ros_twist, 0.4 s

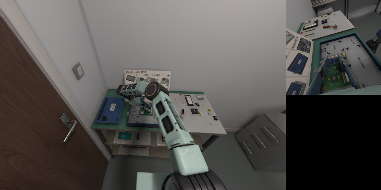R 584 109 58, -1 -74 -68, -100 2 0, 38. Base. Head 2 43. Camera 3 138 753, 73 3 -68, 3 -100 0

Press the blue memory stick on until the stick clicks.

twist: {linear: {x: 0.000, y: 0.002, z: -0.020}, angular: {x: 0.00, y: 0.01, z: 0.00}}
gripper: {position: 0.007}
cmd_vel: {linear: {x: 0.000, y: 0.000}, angular: {z: 0.000}}
head: {pan: 0.00, tilt: 0.00}
